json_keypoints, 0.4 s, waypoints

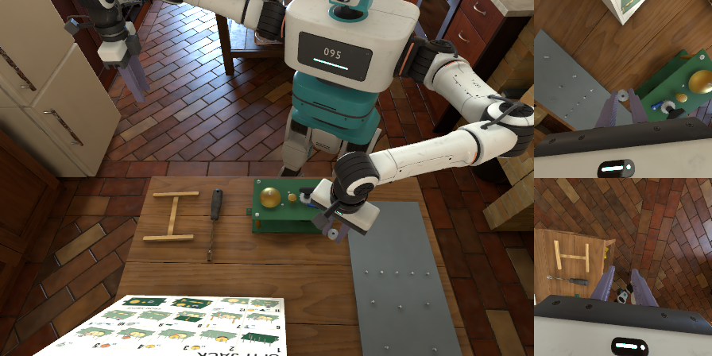R 450 -441 279, 0 0 -100, -88 -48 0, 40. L 526 193 140, 0 1 -100, -13 -99 -1, 25. Base. Camera 844 210 812, -47 -30 -83, -49 87 -3
{"right": {"points": [450.3, -441.3, 399.4, 476.7, -427.0, 279.4, 423.9, -455.5, 279.4]}, "left": {"points": [526.5, 192.7, 259.7, 523.1, 171.3, 139.6, 529.1, 215.6, 139.8]}, "base": [0.0, 0.0, 0.000]}

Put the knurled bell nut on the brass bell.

{"right": {"points": [450.1, -441.4, 399.3, 476.5, -427.1, 279.4, 423.8, -455.6, 279.3]}, "left": {"points": [498.8, 37.7, 298.2, 497.1, 28.0, 178.2, 499.8, 47.8, 178.2]}}
